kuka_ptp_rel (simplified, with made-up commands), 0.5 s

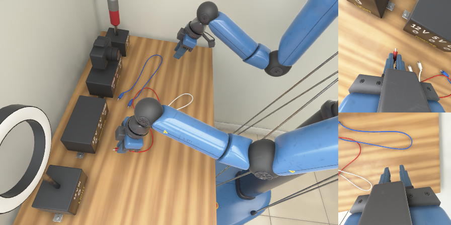R joints 16 -6 120 0 -94 -17, 448 -322 122, 34 -10 -94, 0 -99 10, 28. L joints -14 15 86 -11 -82 28, 595 132 72, 36 10 -93, 26 -97 0, 10. Torso joints 793. Base. Camera 482 405 731, -4 -56 -83, -99 -10 11

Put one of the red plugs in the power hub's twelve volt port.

R: PTP_REL {A1 0.01, A2 0.10, A3 -0.15, A4 0.01, A5 0.02, A6 -0.01}
L: PTP_REL {A1 0.53, A2 2.66, A3 -5.19, A4 2.98, A5 3.78, A6 -8.34}
L: GRIP(0.0)
